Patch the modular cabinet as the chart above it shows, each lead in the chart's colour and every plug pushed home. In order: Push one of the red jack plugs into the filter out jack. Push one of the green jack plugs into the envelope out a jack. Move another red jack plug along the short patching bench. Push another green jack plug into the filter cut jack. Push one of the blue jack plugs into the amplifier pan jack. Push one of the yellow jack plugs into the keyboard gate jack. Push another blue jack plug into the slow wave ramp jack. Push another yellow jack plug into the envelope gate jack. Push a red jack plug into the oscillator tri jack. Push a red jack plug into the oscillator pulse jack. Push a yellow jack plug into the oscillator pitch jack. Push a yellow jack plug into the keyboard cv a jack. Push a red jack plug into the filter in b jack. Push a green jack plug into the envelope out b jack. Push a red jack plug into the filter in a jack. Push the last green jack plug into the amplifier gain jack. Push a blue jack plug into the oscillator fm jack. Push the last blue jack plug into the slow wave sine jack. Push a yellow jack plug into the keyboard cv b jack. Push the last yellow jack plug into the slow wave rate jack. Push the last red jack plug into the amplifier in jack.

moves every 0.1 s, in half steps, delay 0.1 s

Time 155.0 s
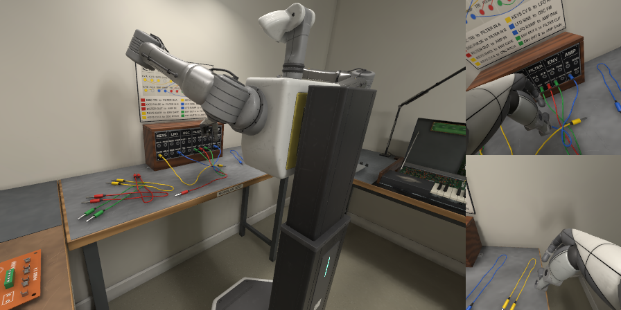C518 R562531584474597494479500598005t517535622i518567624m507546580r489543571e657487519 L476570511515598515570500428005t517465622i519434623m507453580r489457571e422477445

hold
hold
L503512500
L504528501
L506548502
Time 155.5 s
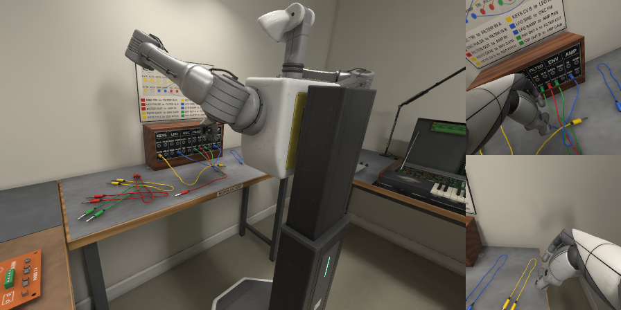C518 R561530584475597494479500598005t517535622i518567624m507546580r489543571e656487519 L475571510516598515570500428005t517465622i519434623m507453580r489457571e422478445

L507560504
L509568505
L512568505
L509558502
L503542500
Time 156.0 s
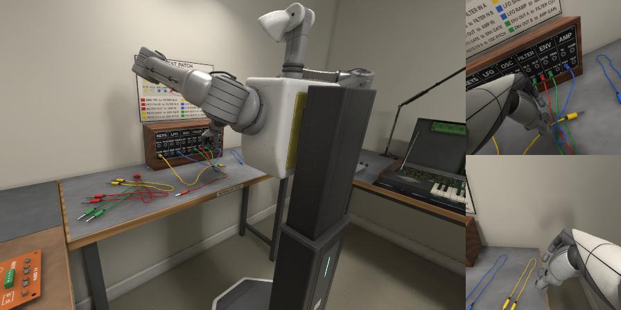C518 R561530584475597494479500598005t517535622i518567624m507546580r489543571e656487519 L478587512516598515570500428005t517465622i519434623m507453580r489457571e423490453

L501524498
L501510496
L500502497
L500500497
hold
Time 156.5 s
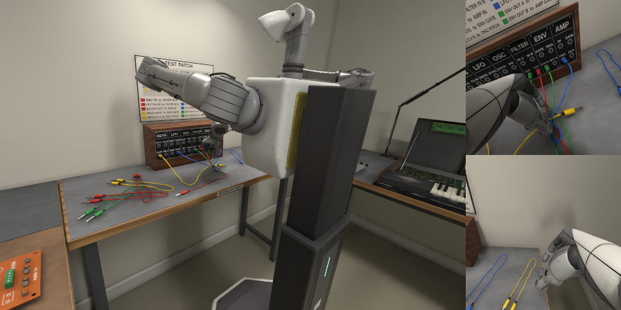C518 R562530584475597494479500598005t517535622i518567624m507546580r489543571e656487519 L478593512516598515570500428005t517465622i519434623m507453580r489457571e424496455

hold
L511498496
L524500497499500502500
L538502499
L548504502499500502500
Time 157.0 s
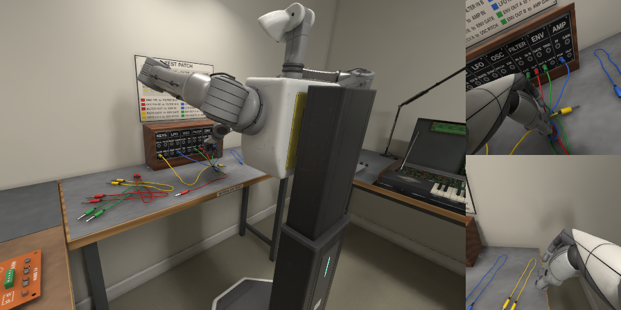C518 R561530584475597494479500598005t517535622i518567624m507546580r489543571e656487519 L481594512515598515570500428005t517465622i519434623m507453580r489457571e425496457

L551508505499500502500
L550514507497500503500e544514541
L540522509e542520537
L528528514499500502500
L509532514499500502500
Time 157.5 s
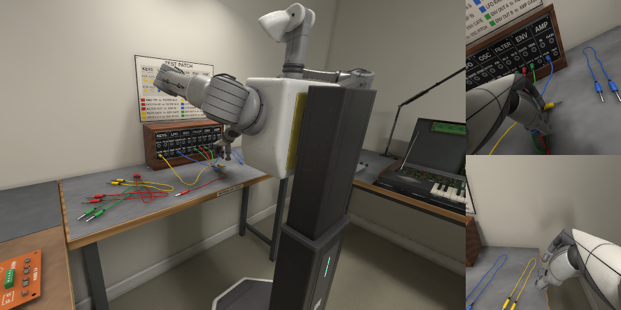C518 R562531584475597494479500598005t517535622i518567624m507546580r489543571e656487519 L493598515513598513570500428005t517465622i519434623m507453580r489457571e436500466

L492530515
L481524515
L476516516
L474512515
L475512510
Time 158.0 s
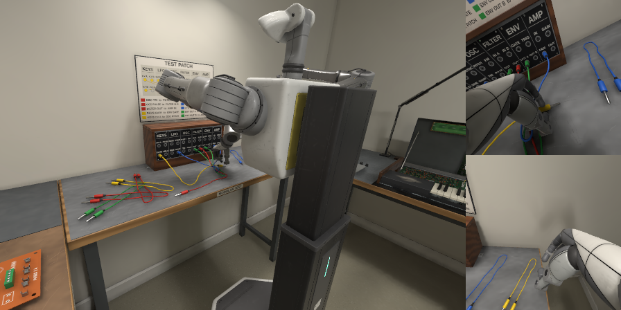C518 R561530584475597494479500598005t517535622i518567624m507546580r489543571e656487520 L490604520513598512570500428005t517465622i519434623m507453580r489457571e437505468

L482514505
L487516502
L493514499
L496512499
L498508499
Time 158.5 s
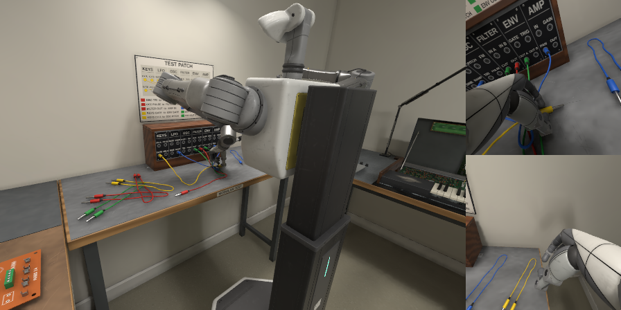C518 R562530584475597494479500598005t517535622i518567624m507546580r489543571e656487519 L487609521513598512570500428005t517465622i519434623m507453580r489457571e435508467

L500504497i499500500
hold
hold
hold
L498504496t500497500i500503500
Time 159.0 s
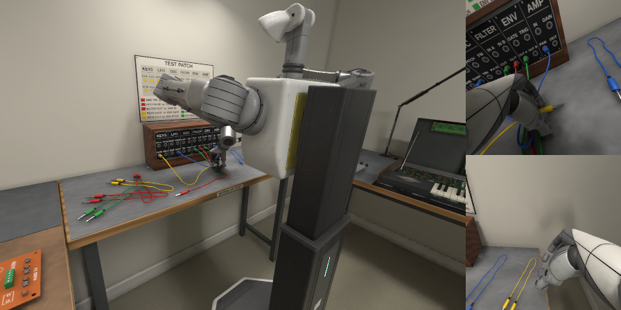C518 R562530584475597494479500598005t517535622i518567624m507546580r489543571e656487519 L487610521513598512570500428005t517465622i518434623m507453580r489457571e435509467

L495506496t501495500i501505500
L495504496
Lt501495500i500499500
L500494497t500499500i499500500
L500490497t501490496i502511495m500500499r500499499
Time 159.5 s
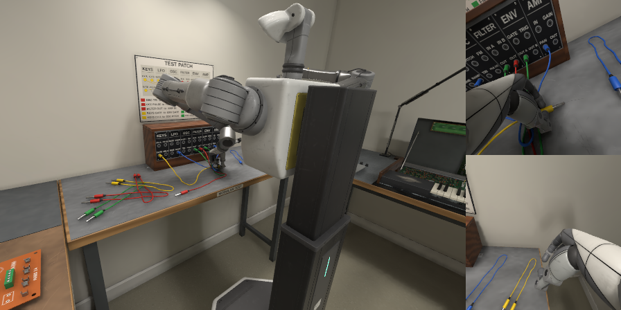C518 R562530584475597494479500598005t517535622i518567624m507546580r489543571e656487519 L486611521513598512570500428000t518460623i519436624m507453580r489457571e435510467

L501482498t502480490i504522488m500500496r500500497
L503476500t503472485i506528482
L506466502t503472485m500500497r500500497
L509458508t503472485i505528481m500500497r500500497
L514446512t504471485m500500497r500500497
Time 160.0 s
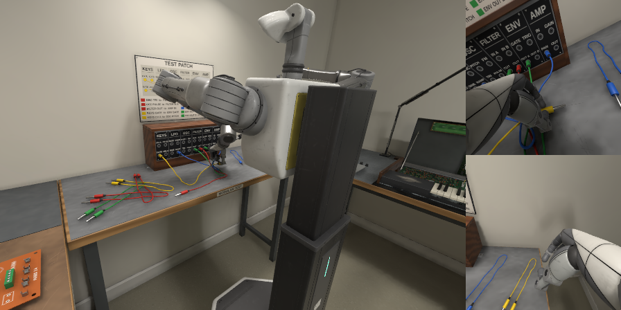C518 R562530584475597494479500598005t517535622i518567624m507546580r489543571e656488519 L487605522513598512570500428000t518460623i519437624m507453576r489457567e435506466

L514442512t504471485m500500497r500500497
L512450508t504471484i506528481m500500497r500499497
L507466504t504471484m500500497r500499497
L503482500t504471484m500500497r500499497
Lt504471484m500500497r500499498
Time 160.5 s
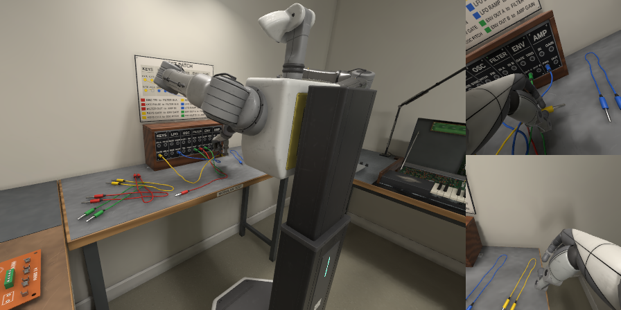C518 R562530584475597494479500598005t517535622i518567624m507546580r489543571e656487519 L490593525513598512570500428000t518459623i519437625m507452571r489456563e436498466

Lt504471484m500499497
Lt504471484i507529480r500498499
Lt504471484
Lt504471484
L500496497t504471484
L500490497t504471484
L500484497501496498500t504471484
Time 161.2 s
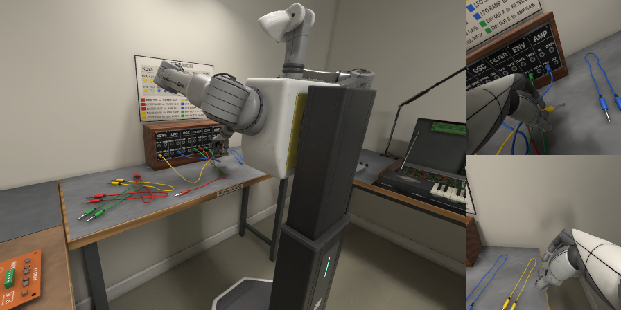C518 R562530584475597494479500598005t517535622i518567624m507546580r489543571e656487519 L490593525513598512570500428000t518460623i519437625m507451568r489453560e436497466

L500480497504490498500t504471484
L498478496507482495500t504471484
L500472494509472492500t504471484
L500468494514462491500t504471484
L500466494515456492500t504471484
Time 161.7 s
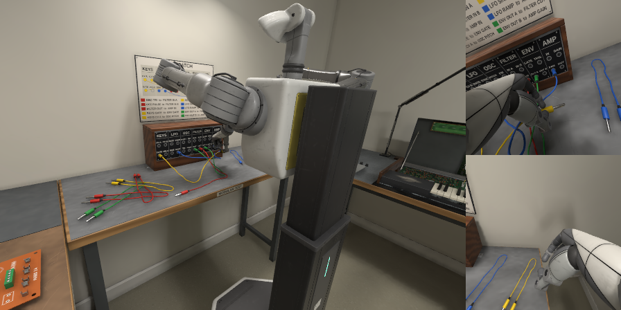C518 R562530584475597494479500598005t517535622i518567624m507546580r489543571e656487519 L489588525514597518578500438000t518460623i519437625m507451568r489453560e436496466

L498466493518450492500t504471484
L495468493517448493500t504471484
L493472496517448496500t504471484
L487476499515448498500t504471484
L482482505511446499500t504471484
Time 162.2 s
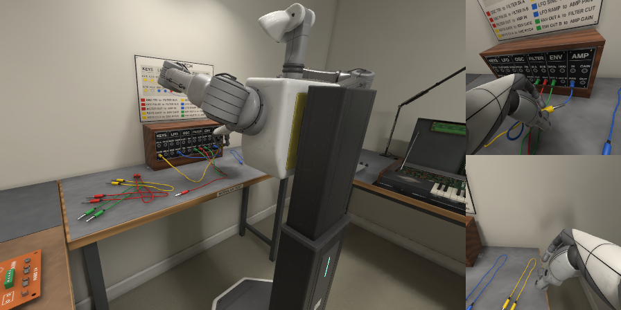C518 R562530584475597494479500598005t517535622i518567624m507546580r489543571e656487519 L488580525509592538597500477000t518460623i519437625m507451568r489453560e439497469

L479490508506446500500t504471484e533514523
L480498514500446500500t504471484e541498526
L477502517499446502500t504471484e553484528
L477504520497446500500t504471484e556488527
L477504523496446499500t504471484e548502524
